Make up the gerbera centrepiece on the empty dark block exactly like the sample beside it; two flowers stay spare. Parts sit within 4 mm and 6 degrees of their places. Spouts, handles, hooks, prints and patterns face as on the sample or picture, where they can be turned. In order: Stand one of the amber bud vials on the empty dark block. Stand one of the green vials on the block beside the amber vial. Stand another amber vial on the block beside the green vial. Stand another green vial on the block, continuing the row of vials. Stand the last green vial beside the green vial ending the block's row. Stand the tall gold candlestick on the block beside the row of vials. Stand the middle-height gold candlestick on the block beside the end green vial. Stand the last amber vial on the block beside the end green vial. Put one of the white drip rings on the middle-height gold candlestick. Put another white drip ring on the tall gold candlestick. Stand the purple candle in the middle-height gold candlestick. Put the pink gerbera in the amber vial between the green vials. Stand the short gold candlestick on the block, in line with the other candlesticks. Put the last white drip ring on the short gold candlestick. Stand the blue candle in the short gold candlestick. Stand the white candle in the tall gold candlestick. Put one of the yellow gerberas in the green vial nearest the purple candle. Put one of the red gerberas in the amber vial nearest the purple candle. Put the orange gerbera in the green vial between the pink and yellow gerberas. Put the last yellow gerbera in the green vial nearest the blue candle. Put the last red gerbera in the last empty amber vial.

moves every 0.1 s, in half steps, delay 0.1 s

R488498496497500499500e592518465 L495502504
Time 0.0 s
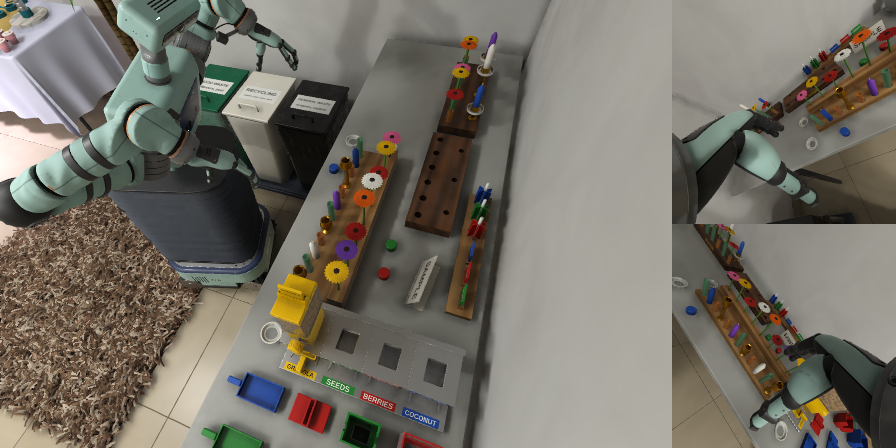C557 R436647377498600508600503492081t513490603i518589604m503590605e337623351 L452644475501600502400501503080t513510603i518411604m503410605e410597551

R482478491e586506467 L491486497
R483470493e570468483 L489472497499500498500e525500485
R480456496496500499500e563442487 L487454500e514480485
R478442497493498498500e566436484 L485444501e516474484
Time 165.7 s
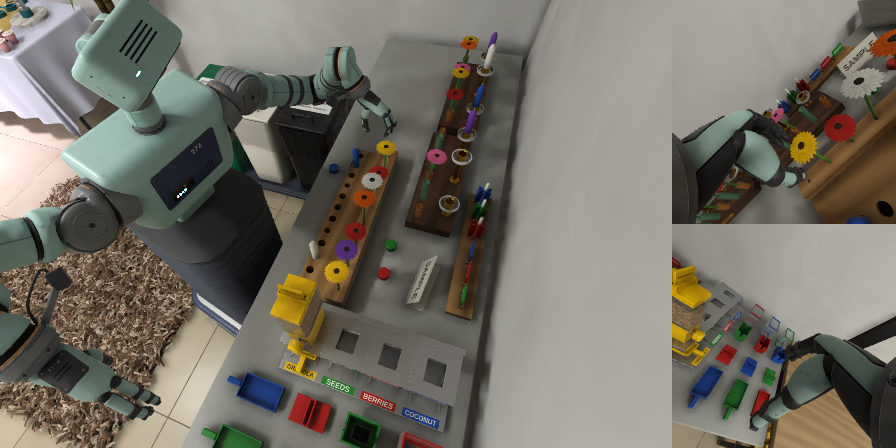C557 R421628273501600506583502444081t513490603i518589604m503590605e329597296 L515673441501600499410501543041t513488605i518434605m503434605e469682497

L441538545502538502500e422566498
L450564540502532502500e412580473
L463584529500524502500e405580460
L479586516e417574444
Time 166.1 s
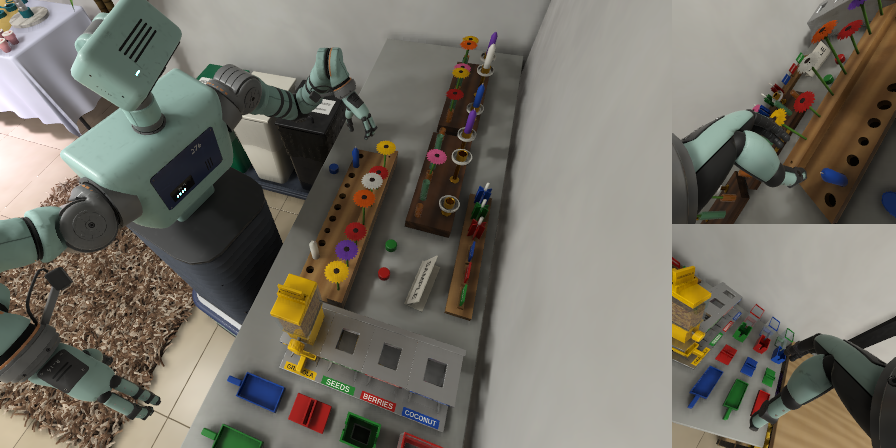C557 R421628273501600506583502444081t513490603i518589604m503590605e329597296 L504689450500600499423501564041t513488605i518434605m503434605e450699492

L491578508502504500500e438564428
L496560501e457546433
L498540498e475528452
L498518500500500502500e489512476
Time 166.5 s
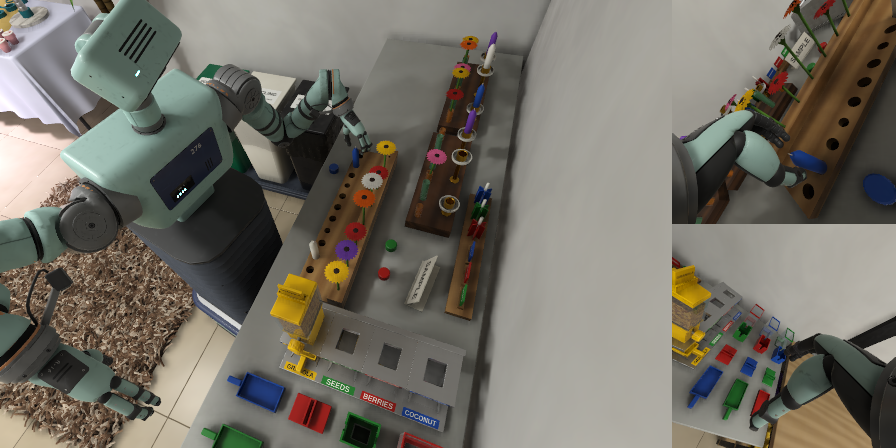C557 R421628273501600506583502444081t513490603i518589604m503590605e329597296 L503701450501600500424501565041t513488605i518434605m503434605e439710479

L498504502
hold
hold
L498512502t500497500i500503500m500503500
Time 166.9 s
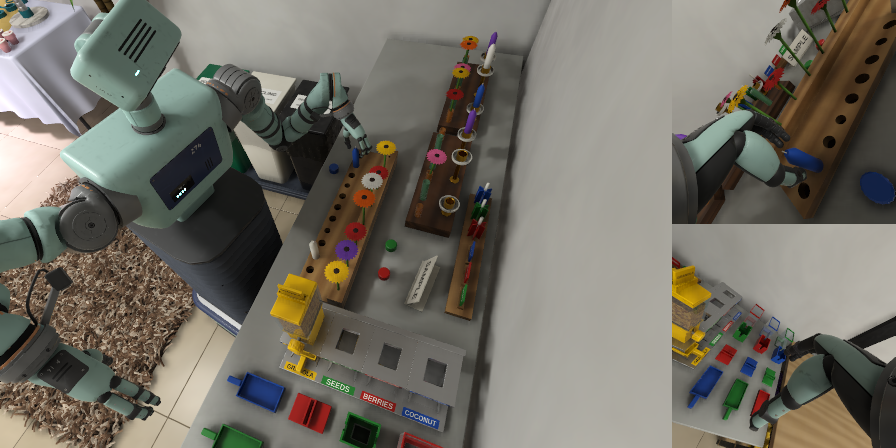C557 R421628273501600506583502444081t513490603i518589604m503590605e329597296 L503702450500600500424500565041t513488605i518434605m503434605e439710478

L498526502t500492500i500508500m500509500
L498532502t500488500i500512500m500512500
L498532500t500489500i500512500m500513500
L498530500t500490500i500506500m500506500e477508484
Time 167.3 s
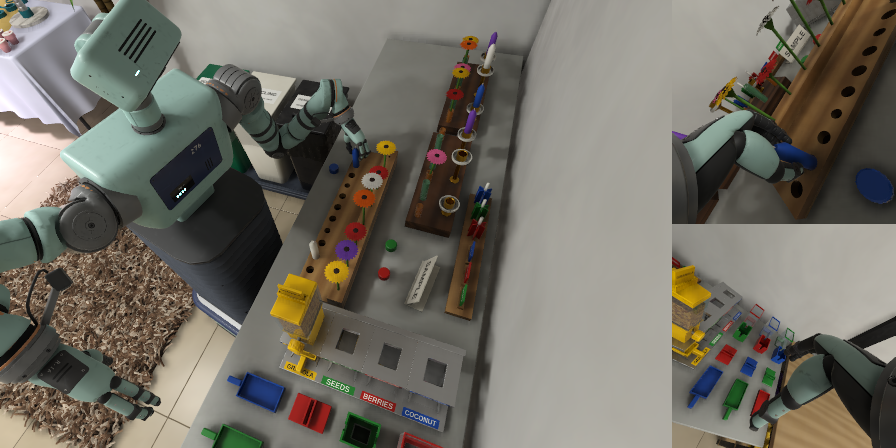C557 R421628273501600506583502444081t513490603i518589604m503590605e329597296 L503710450500600500424500565017t513476605i518446606m503447606e434713470

L498526502t500497500i500505500m500505500e476502502
L500514502t500499499i500503499m500501499e487500504
Lt501493497i500506498m501503498
Lt501486495i499508497m501504498
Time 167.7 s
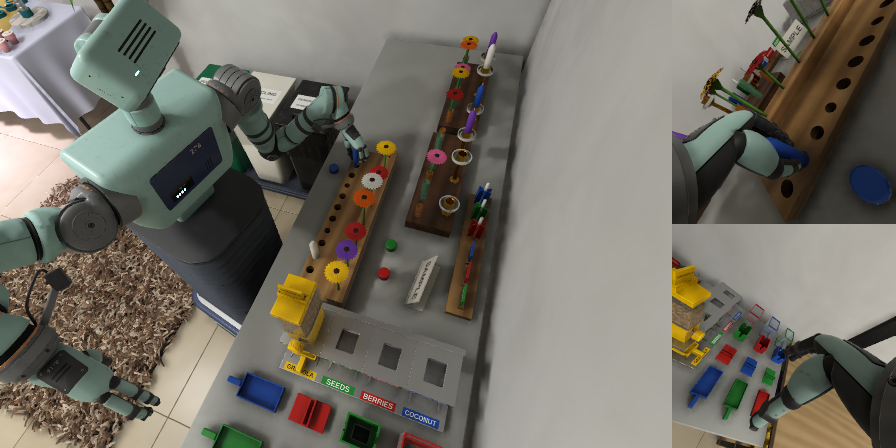C557 R421628273501600506583502444081t513490603i518589604m503590605e329597296 L503712450500600500424500565015t513476604i518448605m503448605e431713471

Li499508497
Lt501486496i499509497m500505499
L498496502
L498484502m500505498e505492526
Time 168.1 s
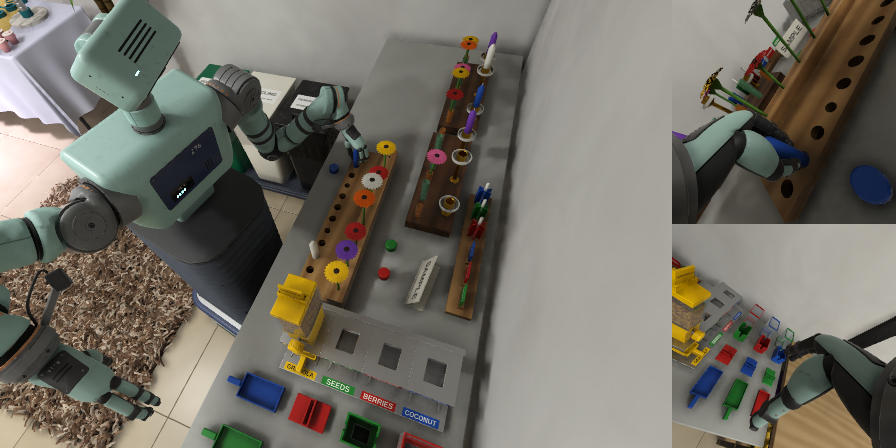C557 R421628273501600506583502444081t513490603i518589604m503590605e329597296 L503712450500600500424500565014t513475604i518448605m503449605e431713471

L498468502e514484544
L498452502
L498438502
L500418500500500498500e555450579
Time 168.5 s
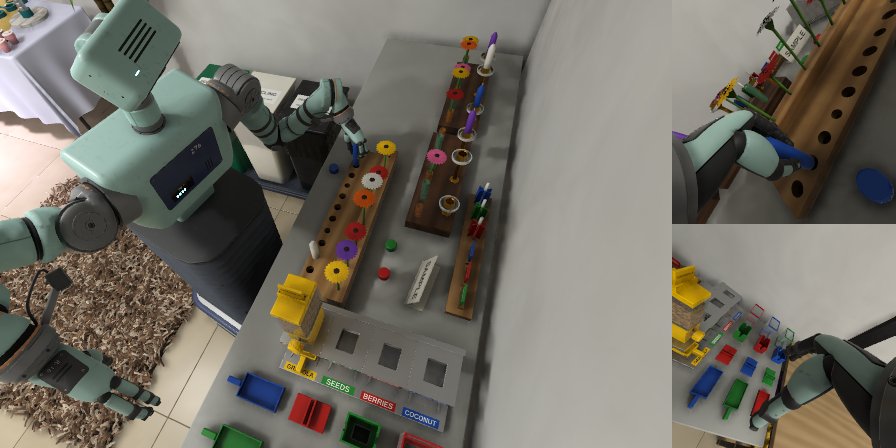C557 R421628273501600506583502444081t513490603i518589604m503590605e329597296 L503703451500600500424500565014t513475604i518448605m503449605e437708483

L502402498e569430587
L509396492500496500500e581412585
L518396487500490500500e588400569
L532404476498484500500e592396548
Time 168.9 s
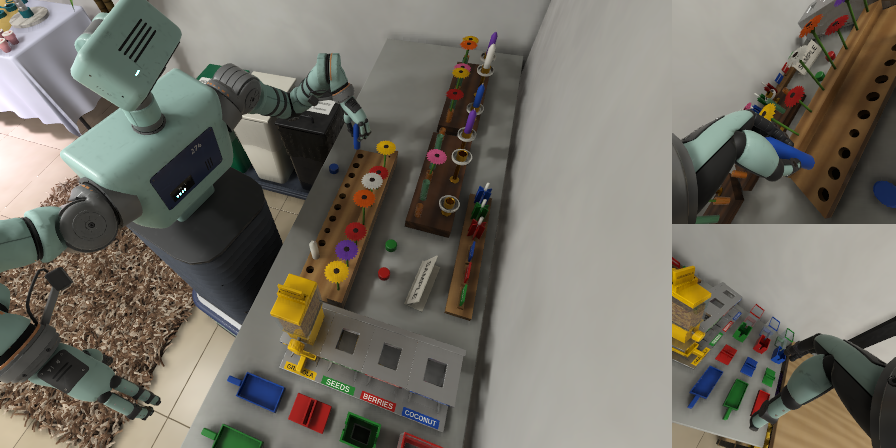C557 R421628273501600506583502444081t513490603i518589604m503590605e329597296 L506681449500600501422500562014t513475604i518448605m503449605e454689501

L544416461498478500500e594396525
L558434451498472500500e592404501
L569452445498466498500e586412482
L574472440500464498500e580424469
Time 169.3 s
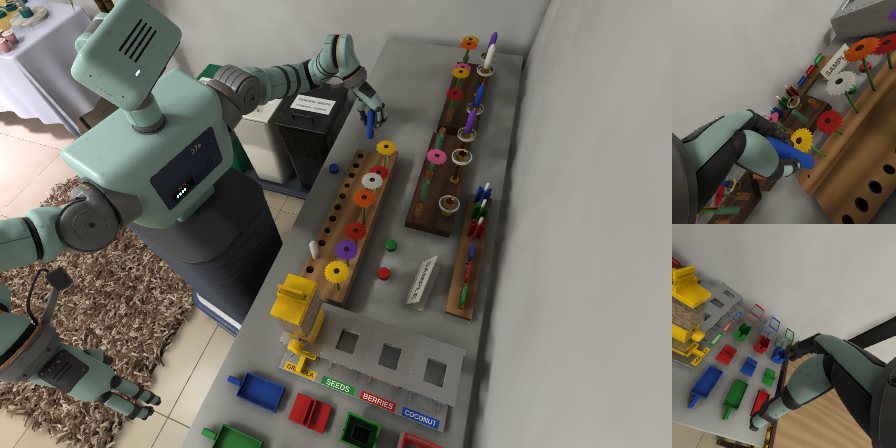C557 R421628273501600505583502444081t513490603i518589604m503590605e329597296 L518667438499600501410499545014t513475604i518448605m503449605e474666503

L576486437500464498500e574436458
L576498437497464496500e567454445
L576508437497464496500e563474434
L578514437500464498500e562494419
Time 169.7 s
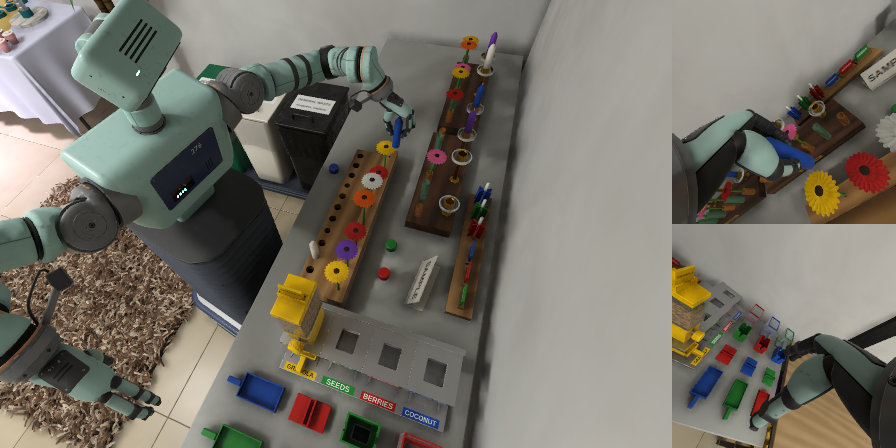C557 R421628273501600505583502444081t513490603i518589604m503590605e329597296 L537667423499600501401499515014t513475604i518448605m503449605e489654492

L578518437500464498500e558510406
L575522433497464496500e549520400
L575526433499464496500e542522395
L574534436500464498500e533522392
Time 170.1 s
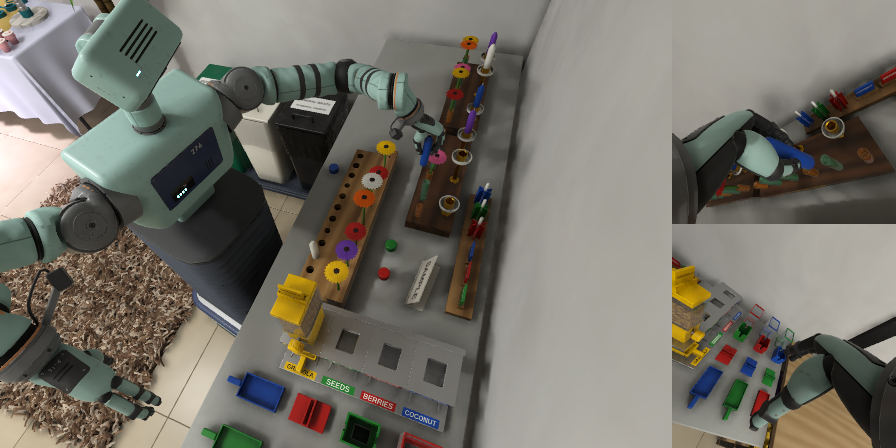C557 R421628273501600505583502444081t513490603i518589604m503590605e329597296 L553671411499600500401499490014t513475604i518448605m503449605e500656471

L568540437500468498500
L555546447499474496500
L539550460501480496500e503528426
L522546476502490498500
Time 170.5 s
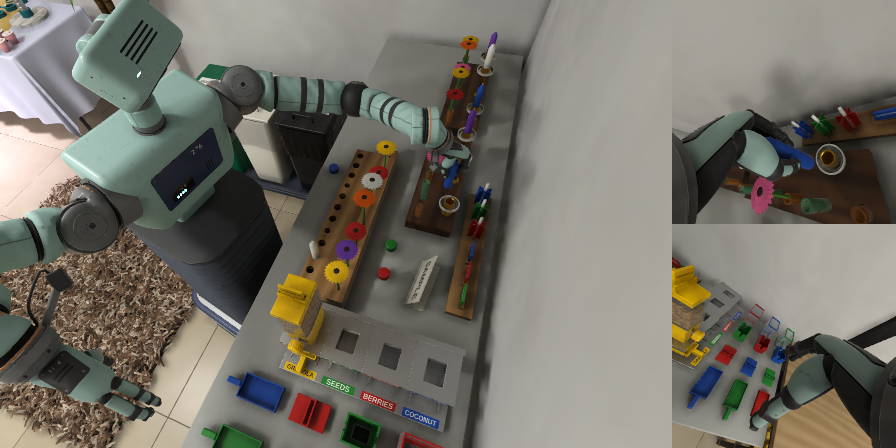C557 R421628273501600506583502444081t513490603i518589604m503590605e329597297 L566681400499600500405500468014t513475604i518448605m503449605e504660453

L506536489500496498500
L499520496
hold
hold
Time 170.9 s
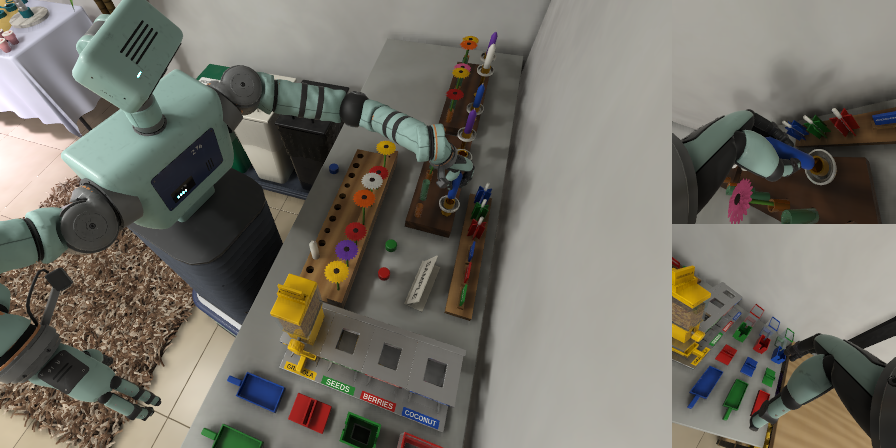C557 R421628273501600506583502444081t513490603i518589604m503590605e329597297 L567687399500600500406500467014t513475604i518448605m503449605e503663451

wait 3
L498496500
hold
L496496501
hold
hold
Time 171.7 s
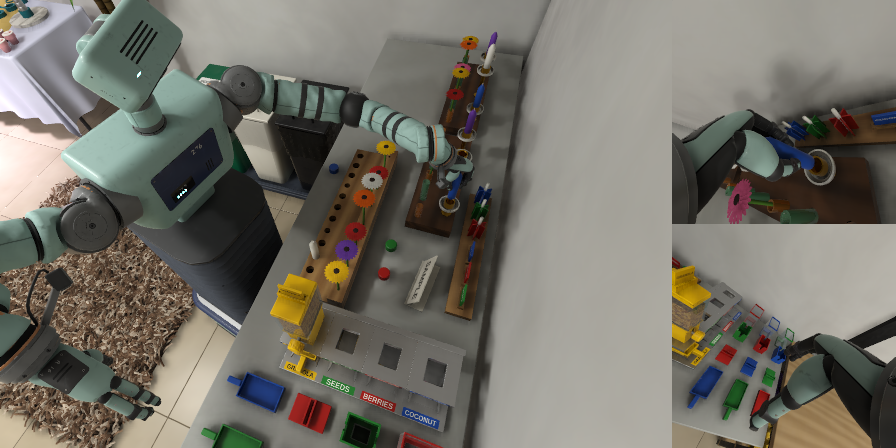C557 R421628273501600506583502444081t513490603i518589604m503590605e329597297 L567687399500600500406500467014t513475604i518448605m503449605e503663451

L500508502502500500500
L500518502504500499500
L498524502504500499500
L498524500
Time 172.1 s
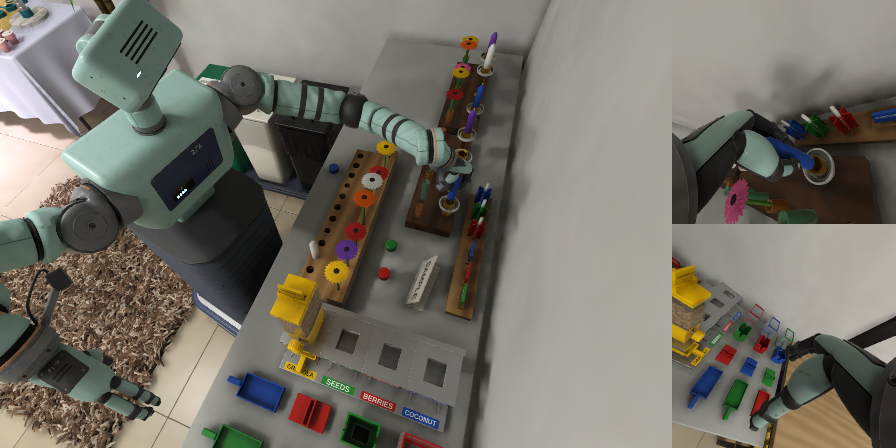C557 R421628273501600506583502444081t513490603i518589604m503590605e329597297 L567690399501600502406501467014t513475604i518448605m503449605e503664450

L498524500
L498522502
L498524502
L498524502
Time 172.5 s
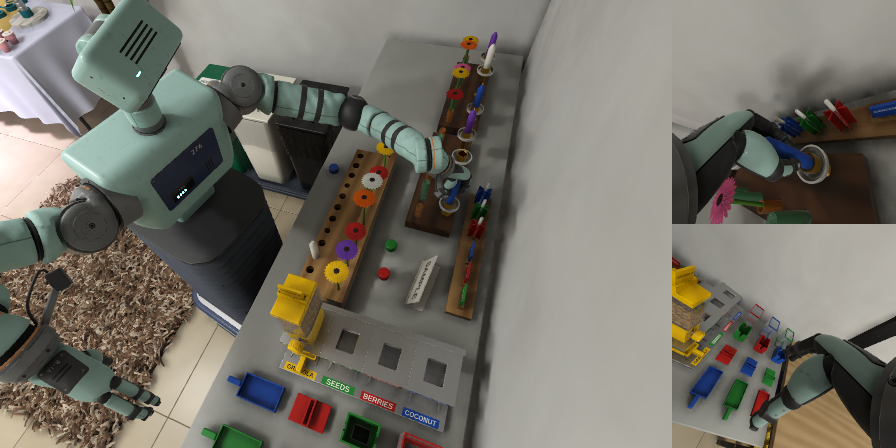C557 R421628273501600506583502444081t513490603i518589604m503590605e329597297 L567695399501600502406502467013t513475604i518448605m503449605e502666450

L500518502
hold
hold
hold
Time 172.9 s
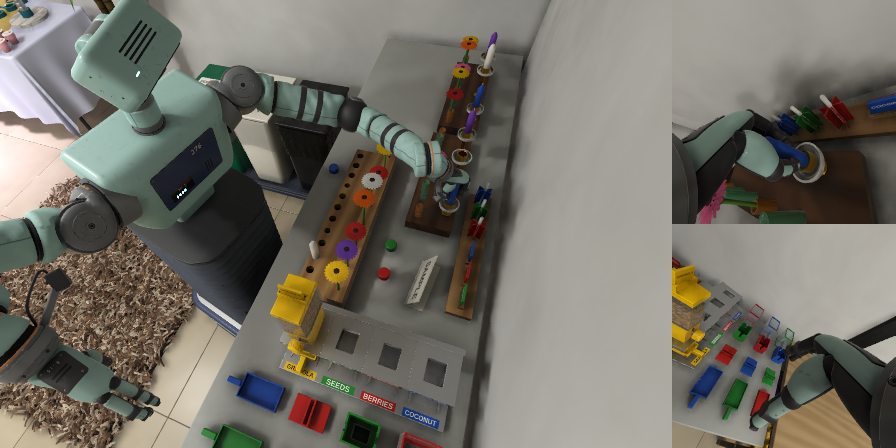C557 R421628273501600506583502444081t513490603i518589604m503590605e329597296 L567697398501600503406502467013t513475604i518448605m503449605e502667450

L499504504498500500500t501490497i500507498m500503499
L501506504496500501500t500496499i500502499m500501499
L501508504496500503500t500501500i500499500m500499500
L501510504496500503500t500501500i500498500
L501512504t500502500i500498500m500498500
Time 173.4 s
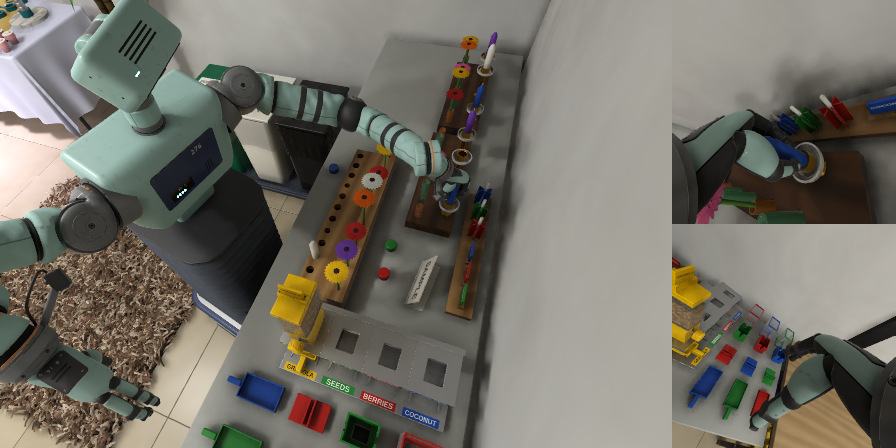C557 R421628273501600506583502444081t513490603i518589604m503590605e329597296 L567698399500600501406500467016t512477604i518447605m503448605e501667451

L501512504t500502500i500498500m500497500
L499512504t500505500i500494500m500492500
L498510502t500509500i500490500m500489500
L498512502
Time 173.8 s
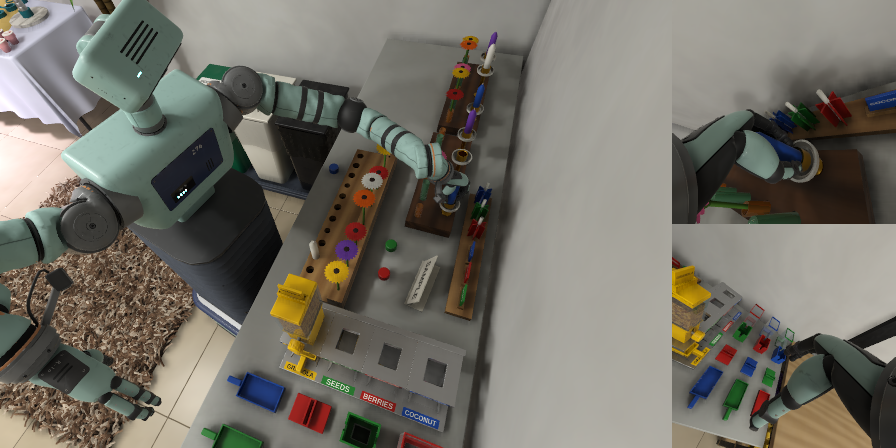C557 R421628273501600506583502444081t513490603i518589604m503590605e329597297 L568702399500600500406500467028t512482604i518441605m503440605e501668451

L498516502t500504500
L498520500
L500524502
L500524502
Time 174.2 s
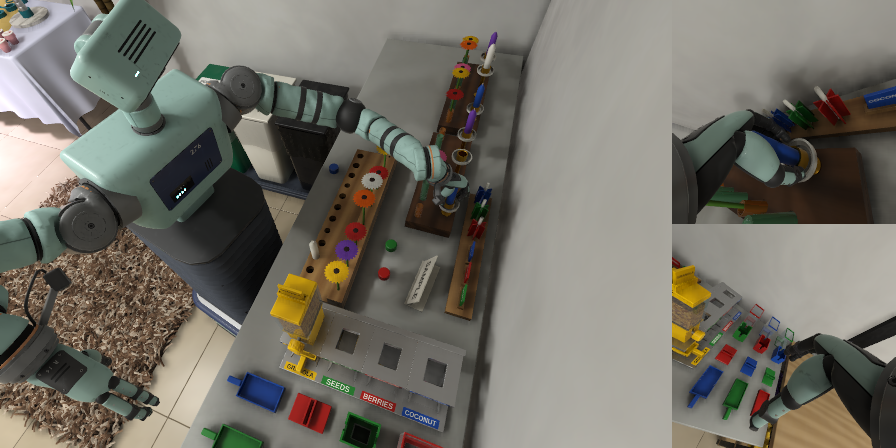C557 R421628273502600506583502444081t513490603i518589604m503590605e329597296 L568703399500600500406500467037t512486604i518436605m503436605e501669451

L498526502
L499528504
L501526504
L500516502
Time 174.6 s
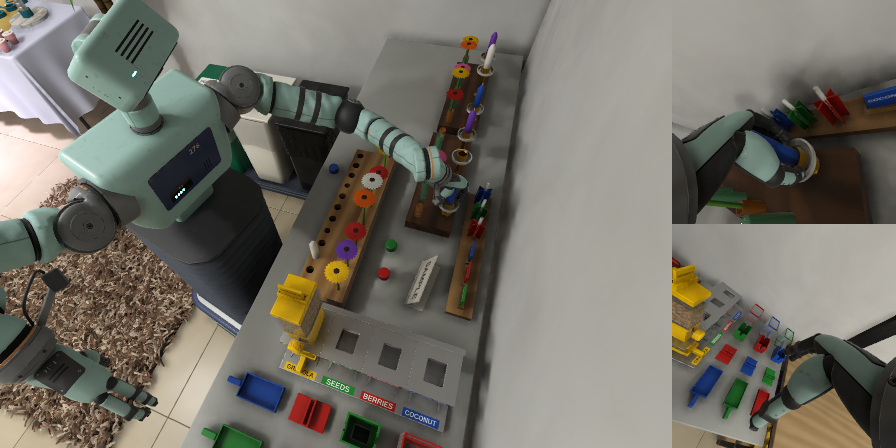C557 R420628273502600506583502444081t513490603i518589604m503590605e330597296 L568703399501600500406500467037t512486604i518436605m503436605e501669451

L498506502
L498496502
L499488504
L498482502
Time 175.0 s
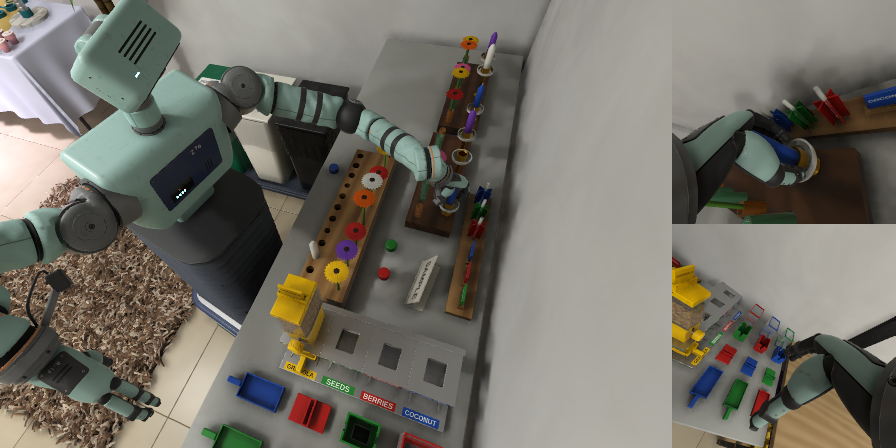C557 R422629273501600506583502444081t513490603i518589604m503590605e329597296 L568702399500600500406500467037t512486604i518436605m503436605e501669451

L496480503
L496480503
L498482502
L498484502
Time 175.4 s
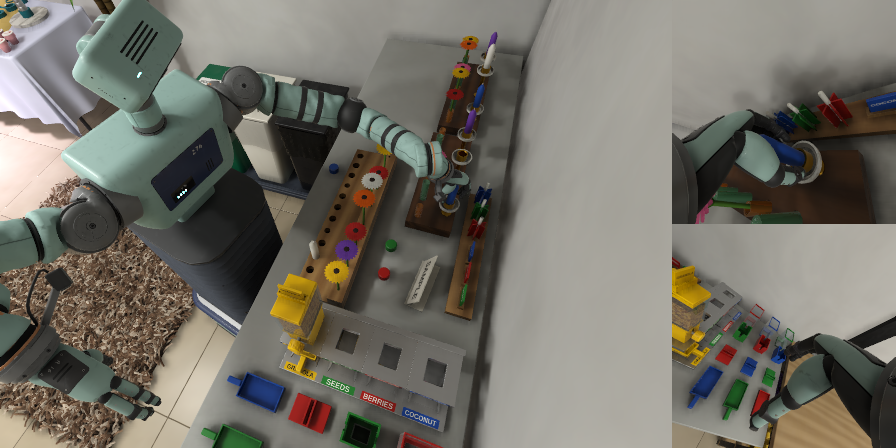C557 R421628273501600506583502444081t513490603i518589604m503590605e329597297 L568699399500600500406500467037t512486604i518436605m503436605e501667451

L498486500
L498490500
hold
hold
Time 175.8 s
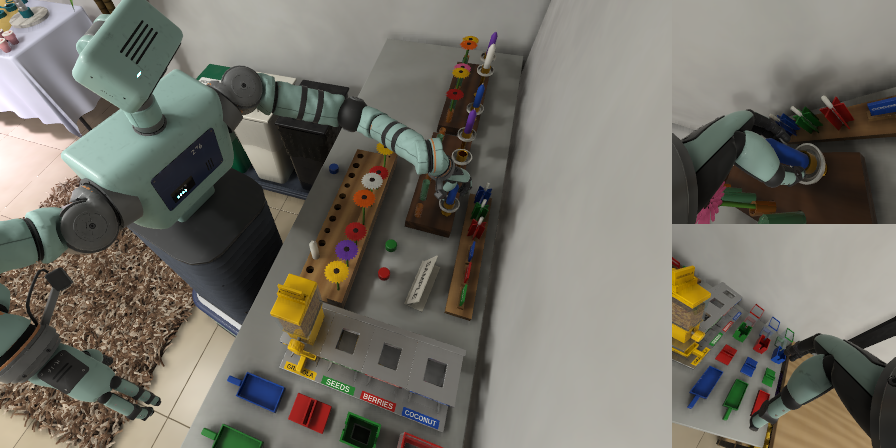C557 R421628273501600506583502444081t513490603i518589604m503590605e329597297 L568697399500600500406500467037t512486604i518436605m503436605e502667451

hold
L498496502t500502500i500498500m500498500
L498494502
L498482502
L498466502e506482497
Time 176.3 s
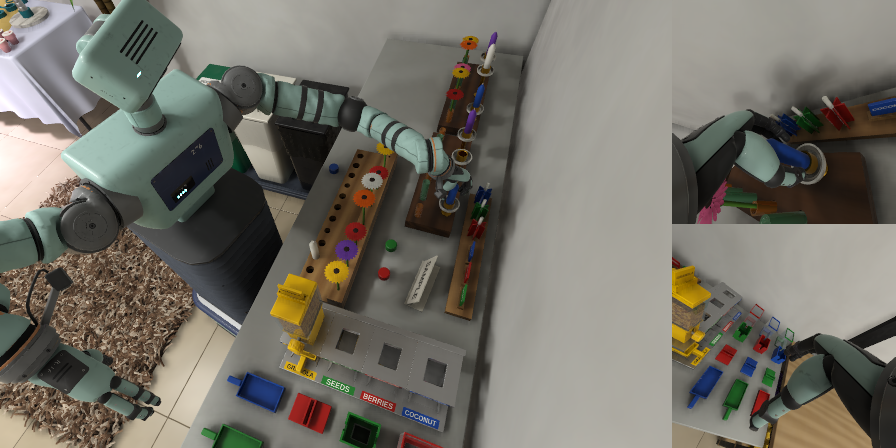C557 R421628273501600506583502444081t513490603i518589604m503590605e329597297 L568694399500600500406500467041t512487604i518434605m503434605e502666451

L498444500e509472494
L496424501
L490412500500502500500
L479406496500506500500
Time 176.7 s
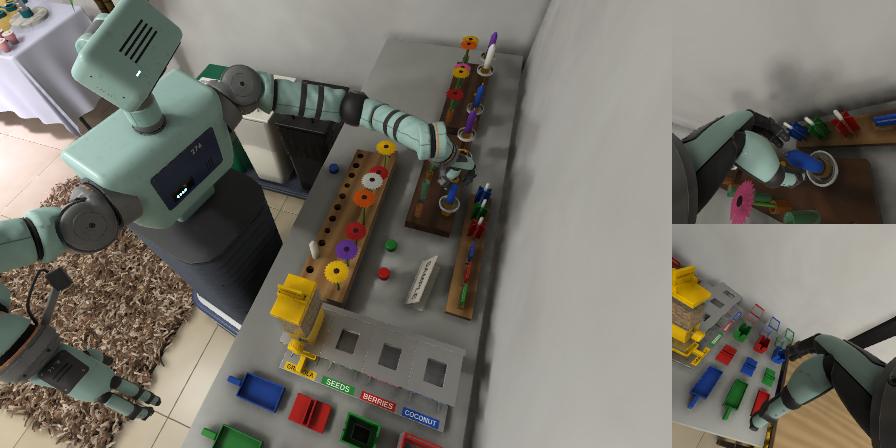C557 R421628273501600506583502444081t513490603i518589604m503590605e329597297 L567680399500600500405500468041t512488604i518434605m503434605e504660450

L453416486500514500500
L427436477500522500500
L409458472500528500500e501490518
L401474469500532500500e504470532
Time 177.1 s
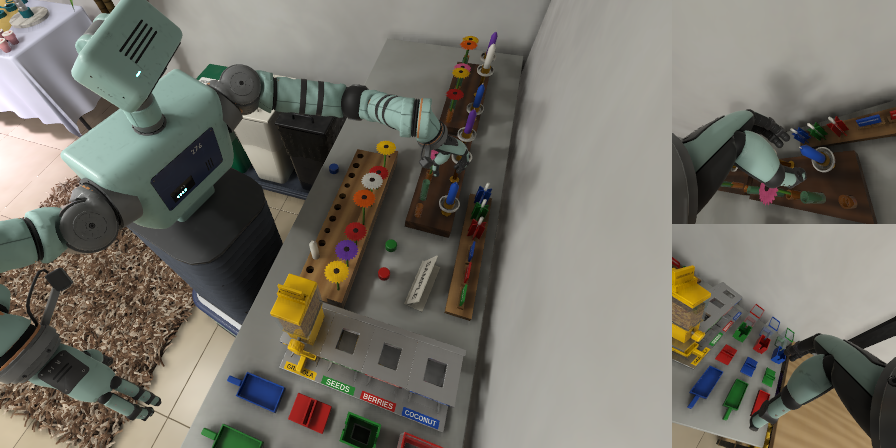C557 R421628273501600506583502444081t513490603i518589604m503590605e329597297 L553666394501600499402501482041t512488604i518434605m503434605e505656452

L397488468500534502500e505456536
L395498469501532504500
L395504469501532504500
L394508467500532502500
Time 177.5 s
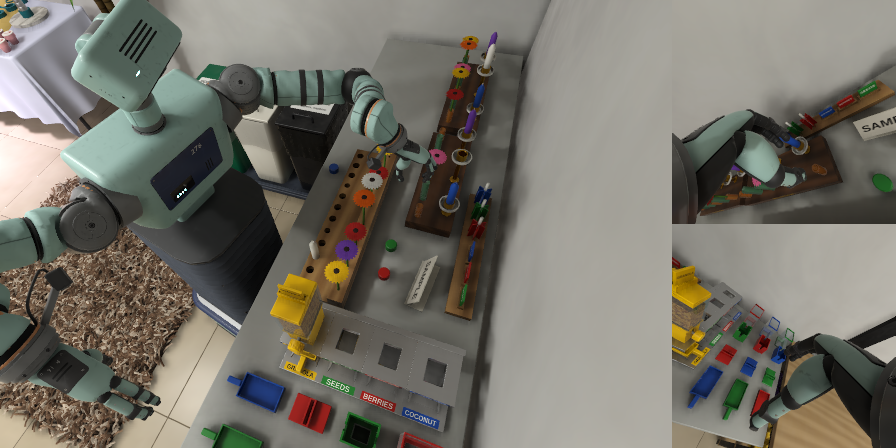C557 R421628273501600506583502444081t513490603i518589604m503590605e329597297 L531665387501600500400501507041t512488604i518434605m503434605e505649458

L394512467500532502500
L395514469501534504500e502510479
L397516468499534504500e501512473
L397520468498532502500e503498471
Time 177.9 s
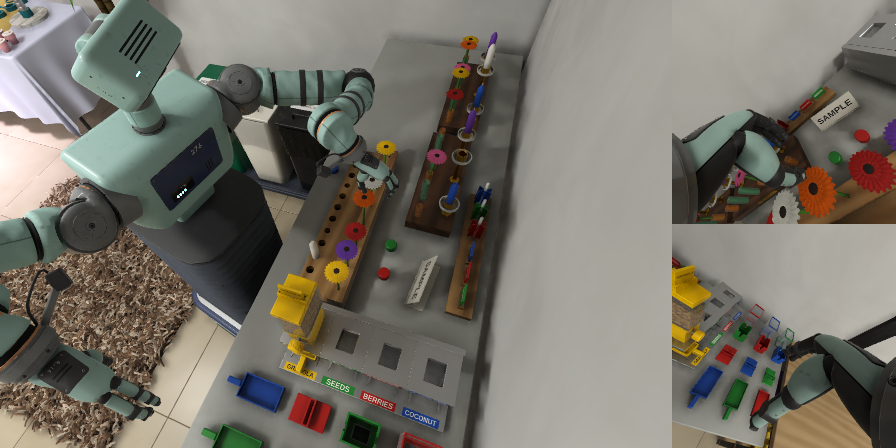C557 R421628273501600506583502444081t513490603i518589604m503590605e329597297 L506669379501600500406501534041t512488604i518434605m503434605e506650455

L399526468500532502500e503500463
L399532468500532502500e502518453
L401540469500530502500e497534448
L407548472500528502500e490550447
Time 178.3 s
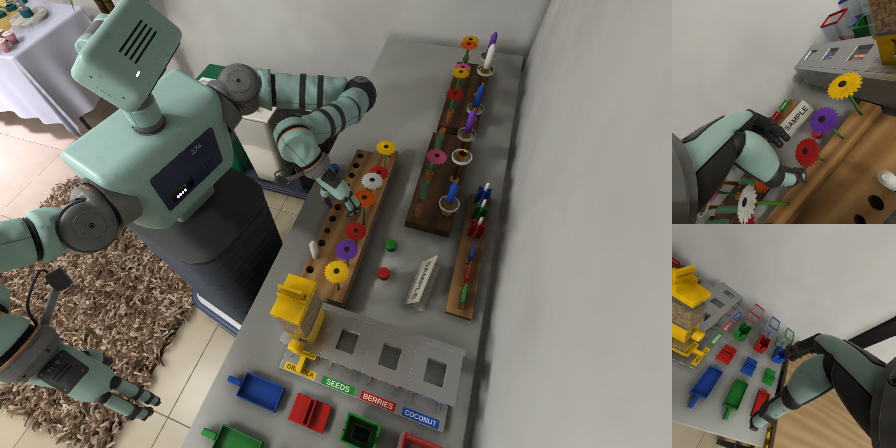C557 R421628273501600506583502444081t513490603i518589604m503590605e329597296 L485677372501600500416501555041t512488604i518434605m503434605e506652445

L420564476498526502500
L436578481498520502500
L462578491500512502500
L484572499
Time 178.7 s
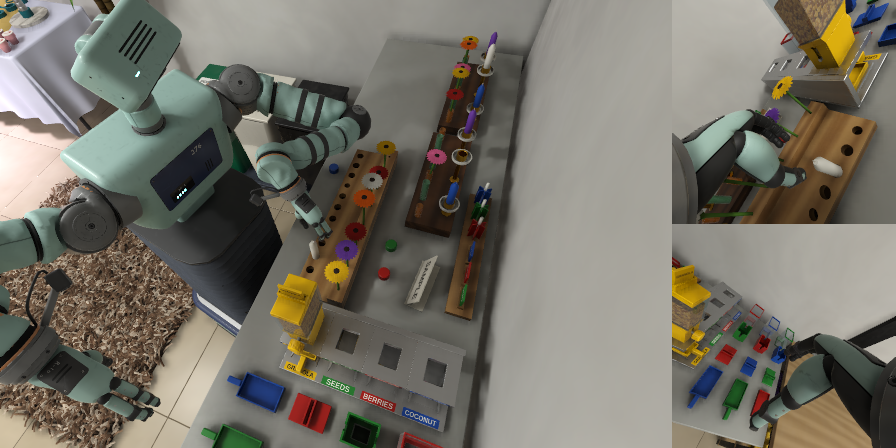C557 R421628273501600506583502444081t513490603i518589604m503590605e329597297 L474692368501600501424500565041t512488604i518434605m503434605e501668439

L494558503e467568522
L498540502
L498518502
hold
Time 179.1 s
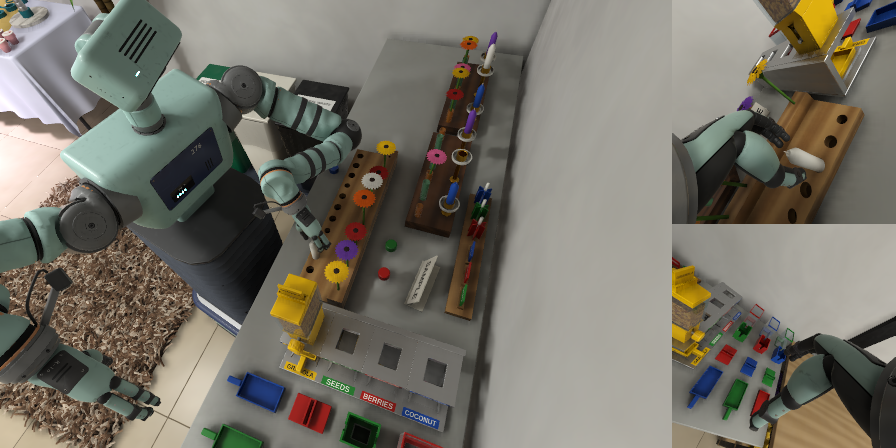C557 R421628273501600506583502444081t513490603i518589604m503590605e329597296 L473702368500600501424500565041t512488604i518434605m503434605e496678442

hold
hold
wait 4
L500512502498502500500t501494500i500505500m500505500
L500526502t501488500i500511500m500511500
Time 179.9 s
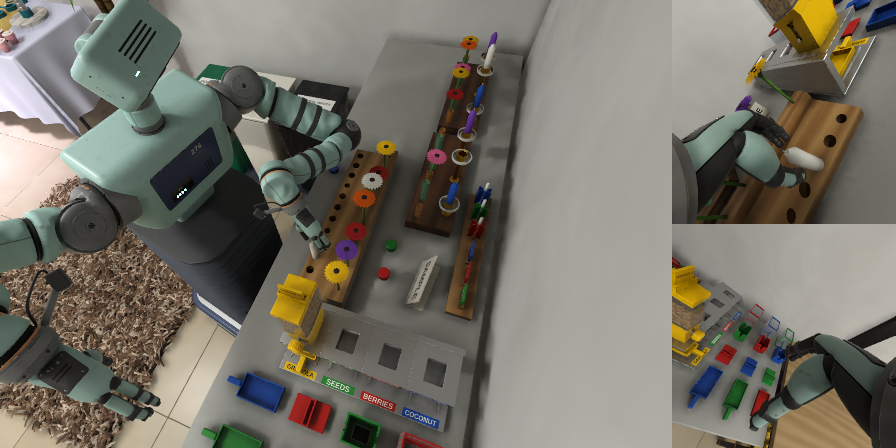C557 R421628273501600506583502444081t513490603i518589604m503590605e329597296 L473703368500600500424500565039t512487604i518435605m503435605e495679443

L498532502t500488500i500511500m500511500
L498532502t500489500i500511500m500511500
L498530502t500499500i500501500m501500500
L498526502t501495498i500503499m500501499
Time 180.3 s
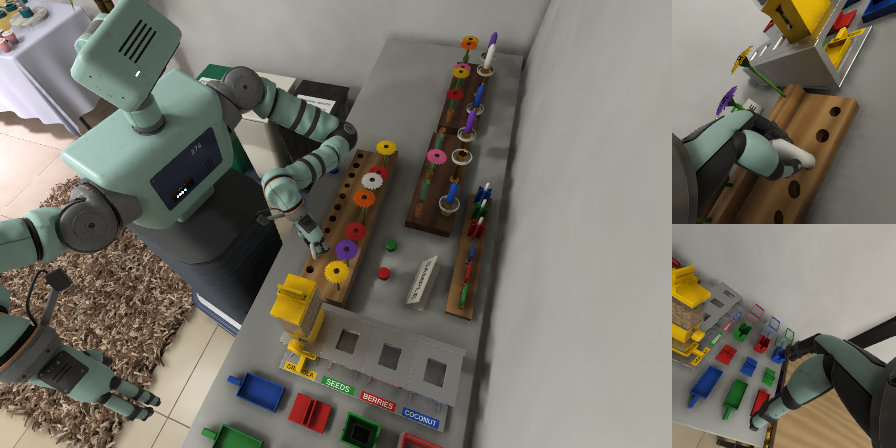C557 R421628273501600506583502444081t513490603i518589604m503590605e329597296 L473711368500600500424500565018t512476605i518445605m504445605e493683446

L498516502t501489497i499506498m500501499
Lt501487496i499508498m500504499
Li499509497m500504499
Li500510497
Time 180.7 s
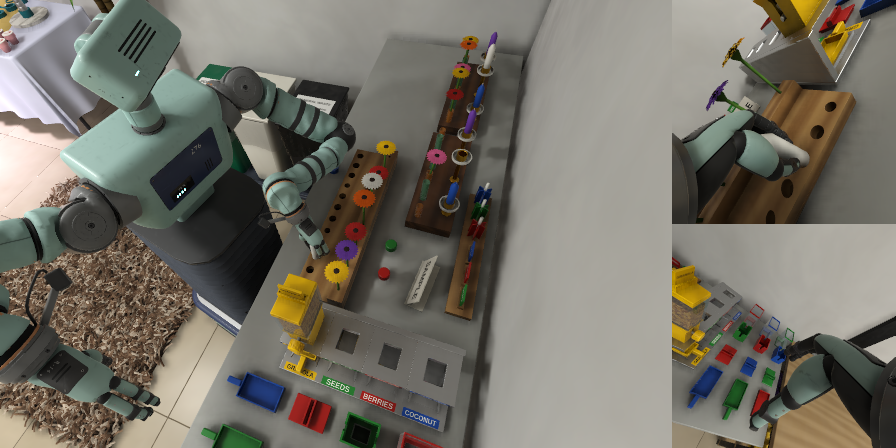C557 R421628273501600506583502444081t513490603i518589604m503590605e329597296 L473712368500600500424500565014t512474604i517446605m503448604e492684447

Lt502488497
L500496502
L500484502
L500468502
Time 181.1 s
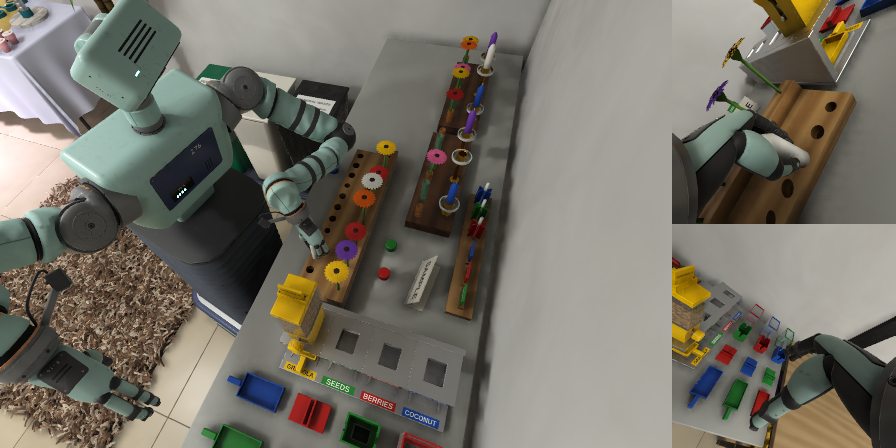C557 R421628273501600506583502444081t513490603i518589604m503590605e329597296 L473711368500600500424500565013t512473604i518446605m503449604e492684447

L498450502
L501434504
L507416507
L516400511
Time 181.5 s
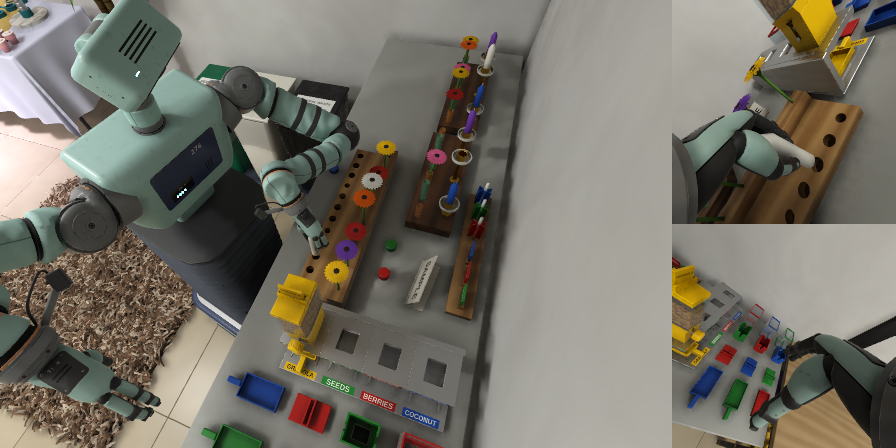C557 R421628273501600506583502444081t513490603i518589604m503590605e329597296 L474698368500600499424501565013t512473604i518446605m503449604e497677443

L528398519500498500500
L542404529
L555412535500496502500
L564420539e512450555
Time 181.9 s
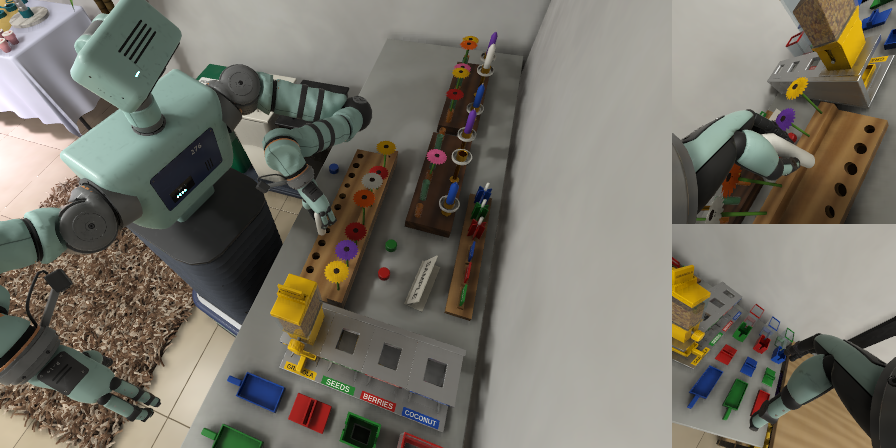C557 R421628273501600506583502444081t513490603i518589604m503590605e329597296 L483677373500600499423500564013t512473604i518446605m503449604e505658448

L571432544500496500500e501474561
L578442549e495486562
L582448550502496498500e492494558
L584456550502494498500e489500551
